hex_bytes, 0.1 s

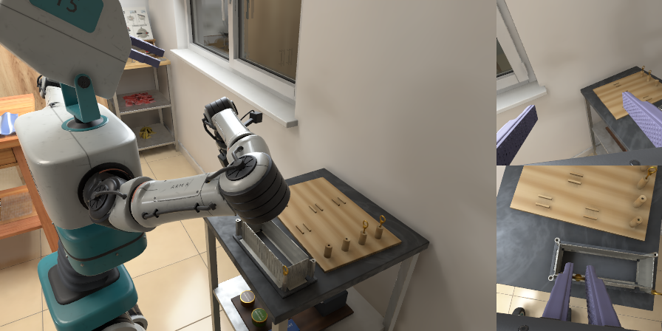R 18 524 757, 30 94 18, 51 0 -86, 19. L -289 255 1129, 90 42 11, 12 1 -99, 128. Base. Camera 719, 0 50 86, 100 0 0

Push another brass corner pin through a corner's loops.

7D677380C800800800FFF800800800800800800000800800800
